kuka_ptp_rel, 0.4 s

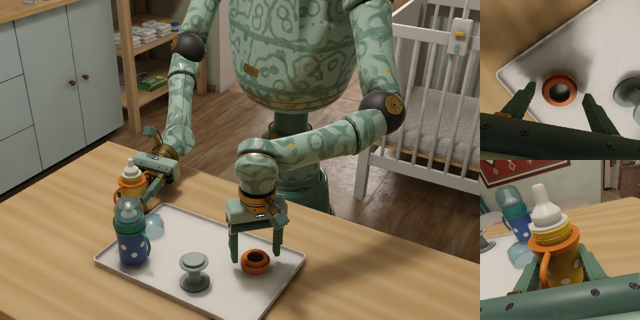R joints 34 -1 -74 47 -79 -34 -42, 538 76 44, 86 47 -20, 48 -88 0, 53. L joints 22 39 -21 81 76 -106 113, 432 397 40, 0 0 -100, 93 -37 0, 75. Torso joints 426. Base. Camera 979 1089 763, -51 -70 -50, -81 59 1

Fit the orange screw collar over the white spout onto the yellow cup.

R: GRIP(43.3)
L: PTP_REL {A1 -0.04, A2 -1.34, A3 -0.58, A4 -3.21, A5 -2.60, A6 3.46, A7 -2.81}
